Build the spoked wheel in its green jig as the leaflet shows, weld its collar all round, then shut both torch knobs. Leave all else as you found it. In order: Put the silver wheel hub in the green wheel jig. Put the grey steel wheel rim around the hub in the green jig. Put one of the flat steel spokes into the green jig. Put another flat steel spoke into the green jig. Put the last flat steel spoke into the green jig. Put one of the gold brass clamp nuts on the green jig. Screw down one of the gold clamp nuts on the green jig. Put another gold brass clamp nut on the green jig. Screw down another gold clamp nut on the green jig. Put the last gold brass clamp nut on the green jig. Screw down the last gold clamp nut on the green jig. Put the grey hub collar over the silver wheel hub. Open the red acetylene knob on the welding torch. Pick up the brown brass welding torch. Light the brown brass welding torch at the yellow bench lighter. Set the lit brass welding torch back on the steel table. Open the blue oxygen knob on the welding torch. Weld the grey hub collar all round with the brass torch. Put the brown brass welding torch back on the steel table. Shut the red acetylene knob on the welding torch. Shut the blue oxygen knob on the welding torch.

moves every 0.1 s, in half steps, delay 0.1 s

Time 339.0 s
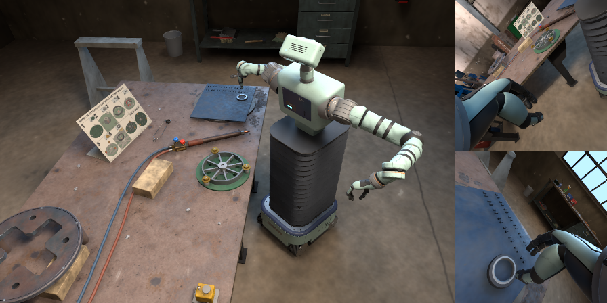C543 R504812753500600501492500600040t512513605i520566605m505565606e580779725 L615785478500600500598500481019t513476604i518444606m503445605e680755526

R499530502t500493500i500506500m500507500e495548472
R497532501t500488500i500512500m500512500e496536478
R497528501t500484500i500514500m500517500e500520486
R500522500t501482499i500514500m500518500
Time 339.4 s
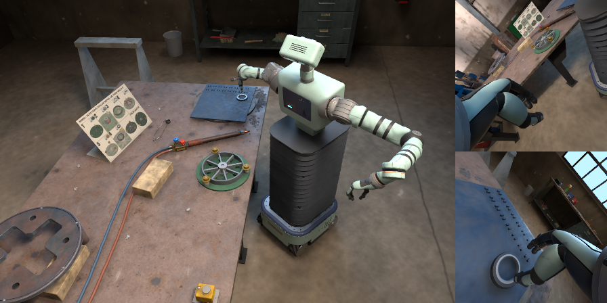C543 R504819753500600500492500600061t512503605i520576605m505576606e579786720 L615785478500600500598500481019t513476604i518444606m503445605e680755526

R500518500i500510500
R499510502
Rt500497499i500505499m500503499
hold
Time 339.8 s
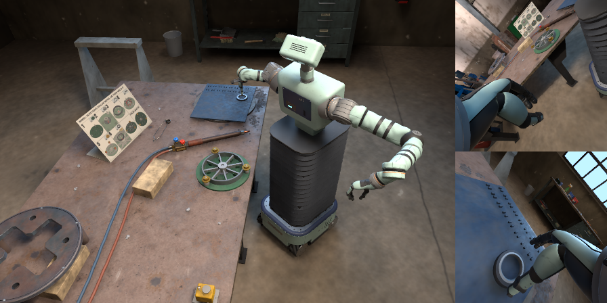C543 R504822753500600500492500600081t513490603i520588605m505589605e579787719 L615785478500600500598500481019t513476604i518444606m503445605e680755526

hold
R501522503
R501544506499500502500
R499548504
R499544502
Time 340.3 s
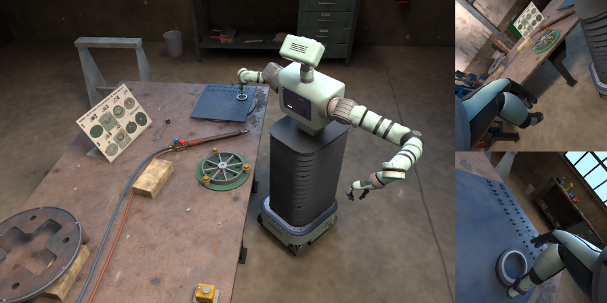C543 R504828754500600500492500600081t513489603i520589604m505590605e580790717 L615785478500600500598500481019t513476604i518444606m503445605e680755526

R499536502
R499528502
R497514501
hold
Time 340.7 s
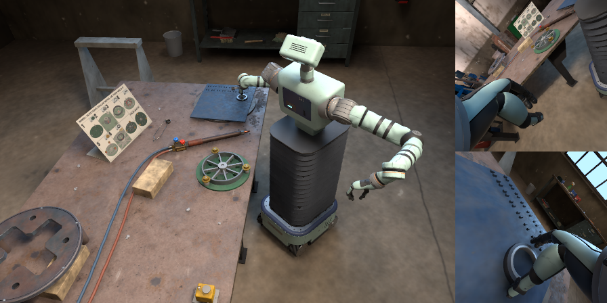C543 R504836754499600500492500600081t513489603i520589604m505590605e579792715 L615785478500600500598500481019t513476604i518444606m503445605e680755526

hold
Rt500508502i500497501m501496501
Rt500510501i500492501m500491500
Ri500490501m500489500
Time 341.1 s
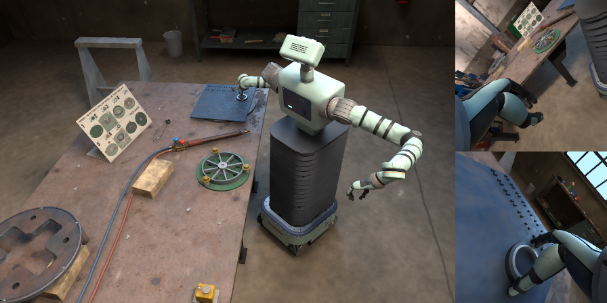C543 R504836754499600500492500600080t513494604i520586605m505588605e579792715 L615785478500600500598500481019t513476604i518444606m503445605e680755526

R500500500t500501500i500495500m500495500
Rt500507502i500499501
Rt500522502i499494502m500492501
R500498500498500499500t501535499i499487502m500486500
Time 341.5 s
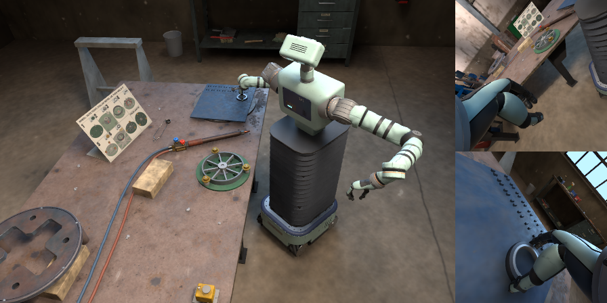C543 R504836754499600500492500600074t513498605i520583606m505585605e579792715 L615785477500600500598500481019t513476604i518444606m503445605e680755526

R499500502t502538497i499482502m500482500
Rt502536497m500481500
Ri498481502
R499498502
R499484502
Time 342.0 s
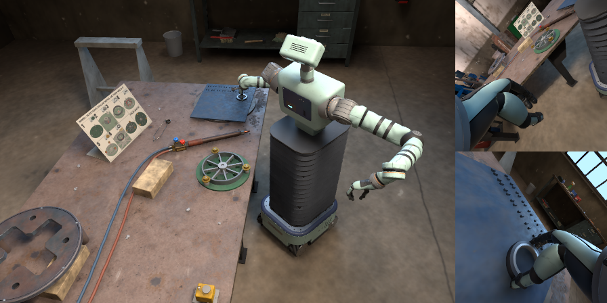C543 R504836754500600500492500600072t513499605i521583606m505585605e579792715 L615785477500600500598500481019t513476604i518444606m503445605e680755526

R499470502
R500460500
R500456500
R500462500
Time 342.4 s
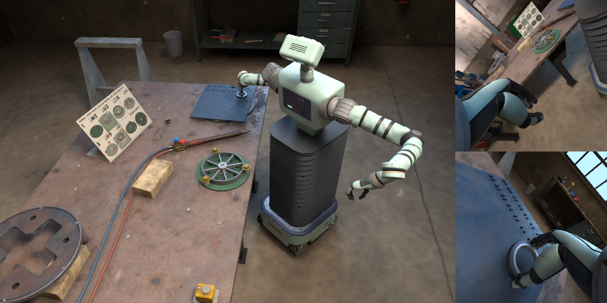C543 R504828754500600500492500600072t513499605i520583606m505584605e579790717 L615785478500600500598500481019t513476604i518444606m503445605e680755526

R500472500
R499482502
R497492501
hold
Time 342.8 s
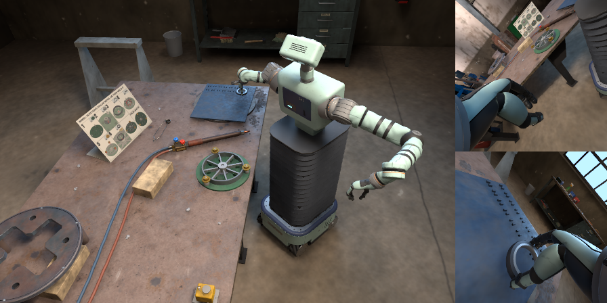C543 R504825754500600500492500600072t513499605i520583606m505584605e579789718 L615785478500600500598500481019t513476604i518444606m503445605e680755526

hold
R492472494e494490513
R481450482500498500500
R457456461502490501500
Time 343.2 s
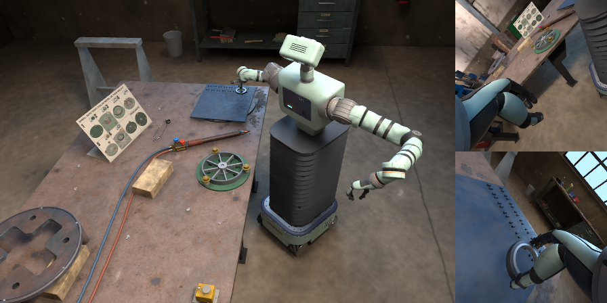C543 R502820752500600500491500600072t513499605i520583606m505584605e578788720 L615785478500600500598500481019t513476604i518444606m503445605e680755526

R434472441503480499500
R422486430503476499500
R419494428504476501500
R419496428504476501500
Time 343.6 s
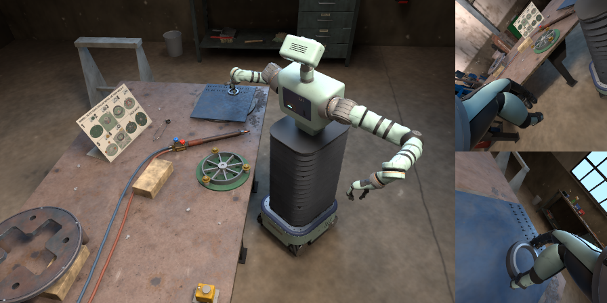C543 R486816737499600503475497597072t513499605i520583606m505584605e564791723 L615785478500600500598500481019t513476604i518444606m503445605e680755526

R420496426503474499500
R421496427503474499500e418514500
R422496426503476499500e417510497
R426496423503476499500
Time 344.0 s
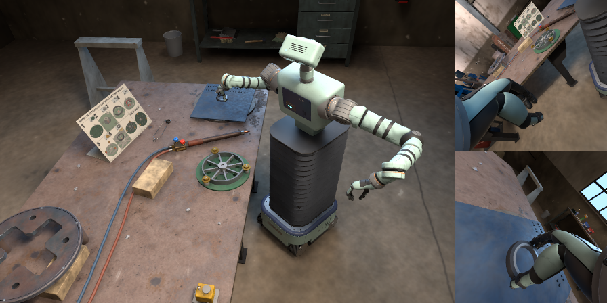C543 R468816721499600506457495590072t513499605i520583606m505584605e545795723 L615785478500600500598500481019t513476604i518444606m503445605e680755526

R433496418503474499500
R441496412503476499500
R452496404503476499500
R465496399503474499500e440516464
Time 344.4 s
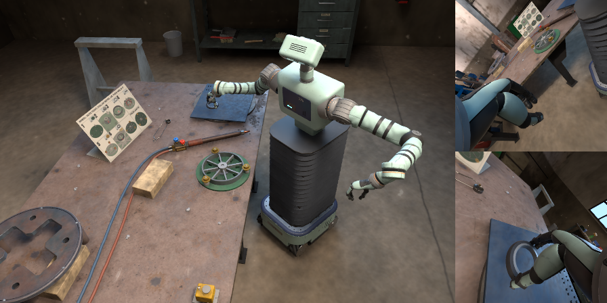C543 R453816698499600509438492578072t513499605i520583606m505584605e528800716 L615785478501600500598499481019t513476604i518444606m503445605e680755526

R475496398503474499500e445518460
R480496397503476499500e448524448
R483496394504476498500t500535497m501481499e451526437
R483496394502474497500
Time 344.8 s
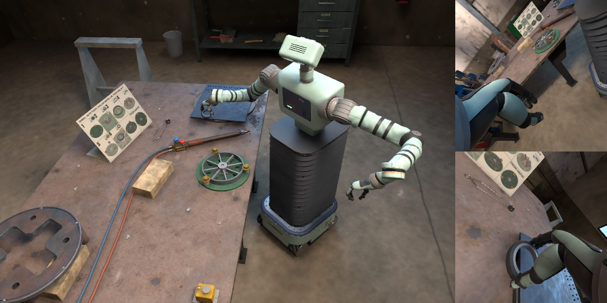C543 R448816675499599513424490565072t513499605i521583606m505584605e516805704 L615785477501600500598499481019t513476604i518444606m503445605e680755526

R483496394502474497500
R484496395502476497500
R487496394502476497500e457506435
R496498396504476498500e463504436
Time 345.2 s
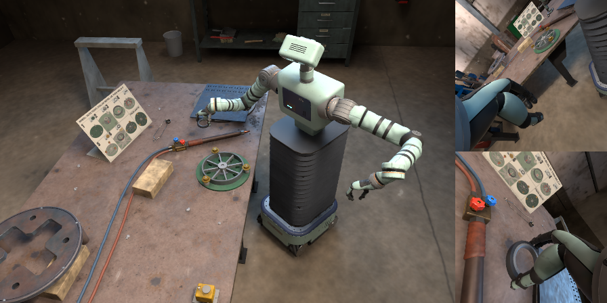C543 R444816653499599515414491551072t512499605i521583606m505584605e506808688 L615785477501600500598499481019t513476604i518444606m503445605e680755526

R506496395504474498500e484516421
R519496397502474497500e504528406
R533496399502476497500e519526404
R543496401502476497500t502534497i497480501m501481499e530524407
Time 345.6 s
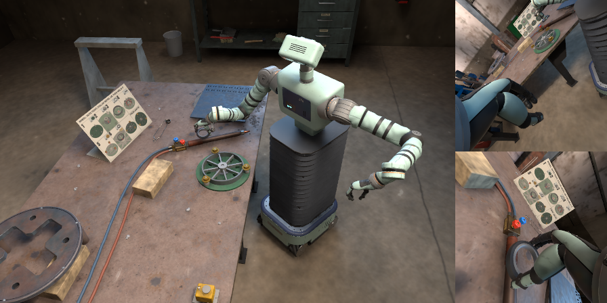C543 R448816630498598519406492533072t512500605i521583606m505584605e506813668 L615785477501600500598499481019t513476604i518444606m503445605e680755526

R548496404503476495500e535518413
R550498408503476495500e536512418
R553498408503476495500
R553498408503476495500
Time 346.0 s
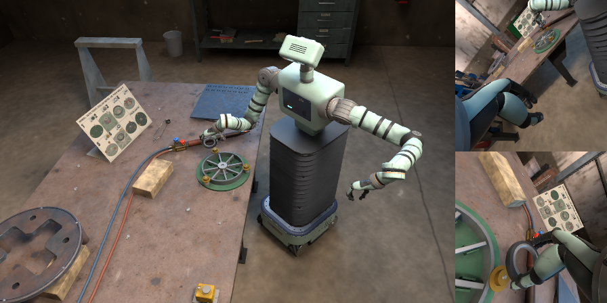C543 R459816608498598521401494515071t512499605i520582606m505583606e513816650 L615785477500600500598499481019t513476604i518444606m503445605e680755526

R550498408503476495500
R547502416503478495500
R542508427503480495500t503536497i497482502m501483499e501490467
R534516443501482496500
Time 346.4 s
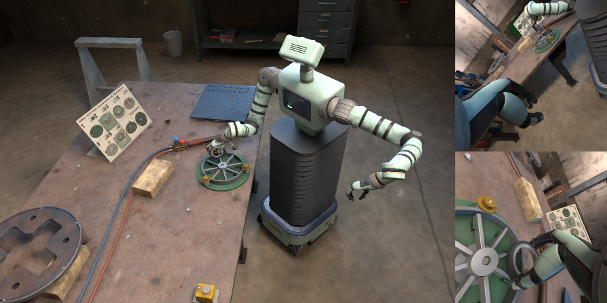C543 R469818589497597525400498498072t512499605i520582606m505583606e516814639 L615785477500600500598500481019t513476604i518444606m503445605e680755526

R524522461501488496500
R512526479499494497500
R506528492
R503524499
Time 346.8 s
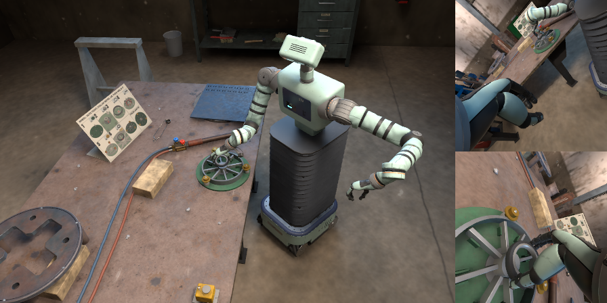C543 R473824582497597525400499492072t514499605i520583606m505583606e514813639 L615785477500600500598500481019t513476604i518444606m503445605e680755526

R501516503
R501506503
hold
hold
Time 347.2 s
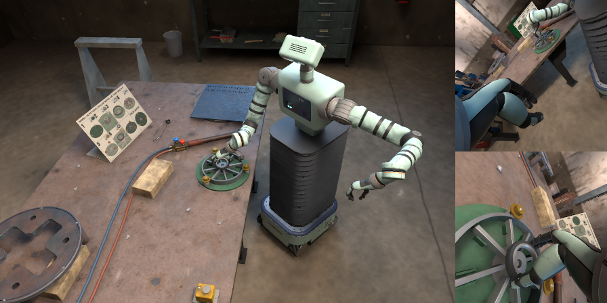C543 R473827582497597525400499492072t514499605i520583606m505583606e513813640 L615785477500600500598500481019t513476604i518444606m503445605e680755526

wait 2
R499496504
hold
R502494504
Rt500535497
hold
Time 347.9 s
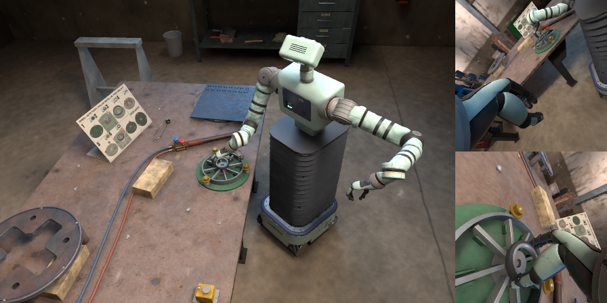C543 R473826583497597525400499492072t513499605i520583606m505583606e514814640 L615785477500600500598500481019t513476604i518444606m503445605e680755526

hold
R499504502503498502500
R501512503505498503500
R501514503
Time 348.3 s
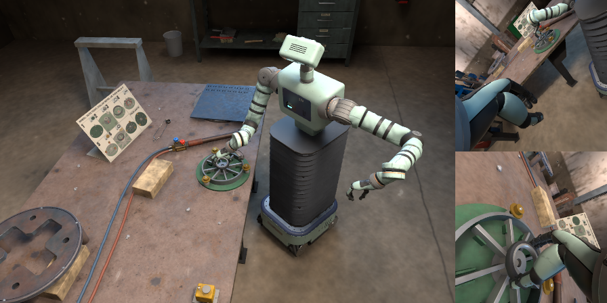C543 R473828583496596527400498491072t513499605i520583606m505583605e513813641 L615785477500600500598500481019t513476604i518444606m503445605e680755526

R502512501
R502508501500500500500
R501502503
R500498507
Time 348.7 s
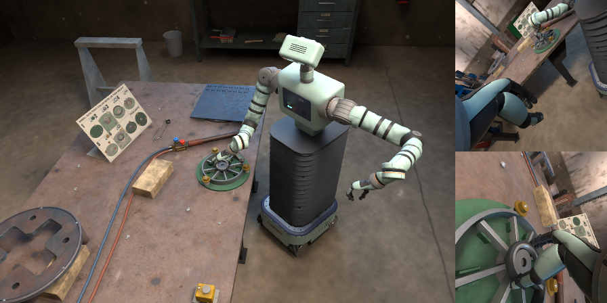C543 R473831583496596527400498491072t513499605i520583606m505583605e513814642 L615785477500600500598500481019t513476604i518444606m503445605e680755526

R499498509
R499496509496500499500e490498510
R500496510491500499500
R499496512482500498500
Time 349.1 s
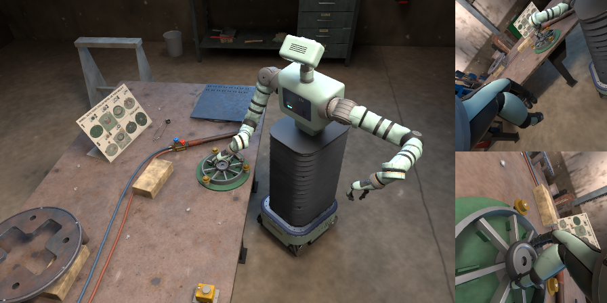C543 R473831584496597524400498491072t513499605i520583606m505583606e511814645 L615785477500600500598500481019t513476604i518444606m503445605e680755526

R499498512473500496500
R499500509472500498500
R500502507477500499500
R499506504487500498500
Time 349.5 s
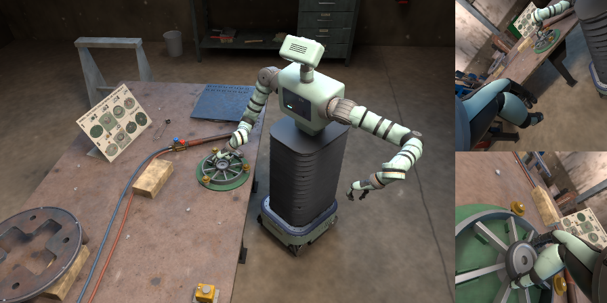C543 R473832585498600505400498491072t513499605i520583606m505583606e509814654 L615785477500600500598500481019t513476604i518444606m503445605e680755526

R499508502
R500504500
hold
R501500503
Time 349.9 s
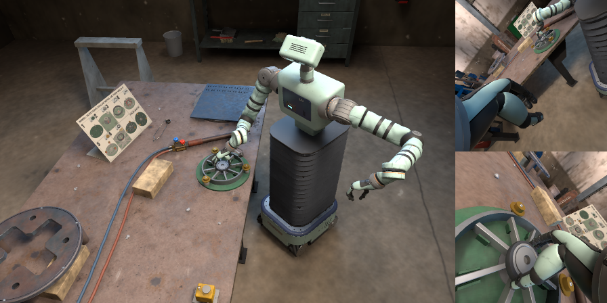C543 R473833584498600504400499491072t512499605i520583606m505583605e508814655 L615785477500600500598500481019t513476604i518444606m503445605e680755526

hold
Rt501527500i498486502m501487500
Rt500509501i499495501m501495500
R501498503t500499500i500501500m500501500
Rt500499500i500501500m500501500
Rt500499500i500502500m500502500
R501486503t500499500i500501500m500502500e494498498
R501470503t500497499i500502499m500504500
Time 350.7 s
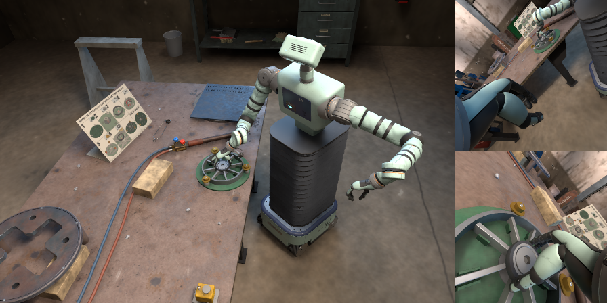C543 R473832584498600504400499491077t512496605i520586605m505586605e508814655 L615785477500600500598500481019t513476604i518444606m503445605e680755526

R501458503
R501448503t500496499i500502499
R501436503t500496499i500504499m501501500
R500430500
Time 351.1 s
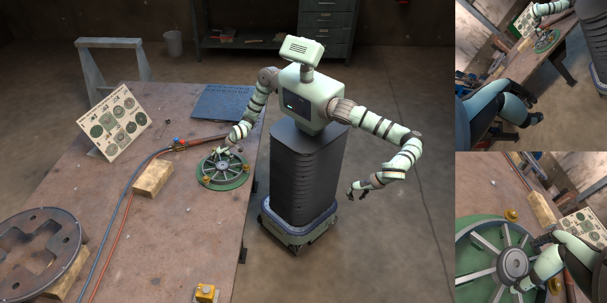C543 R473821585498600503400499491081t512492604i520585606m505589605e511815649 L615785477500600500598500481019t513476604i518444606m503445605e680755526

R500434500e519496450
R501444503
R501466503
Rt501499500
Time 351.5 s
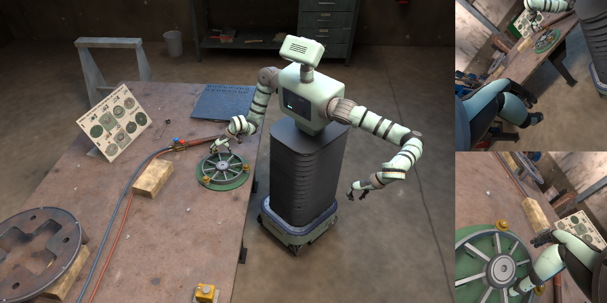C543 R473810584498600504400499491081t512490603i520588605m506589605e515814639 L615785477500600500598500481019t513476604i518444606m503445605e680755526

hold
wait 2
B500500499
B500502494
B501503487
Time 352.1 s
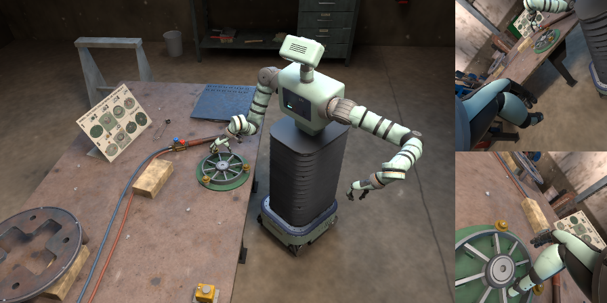C543 R473810585498600504400499492081t513489603i520588605m506589605e516814640 L614785477500600500598500480019t513476604i518444606m503445605e680755525

B501504481
B500506475
B501508469
B501509463
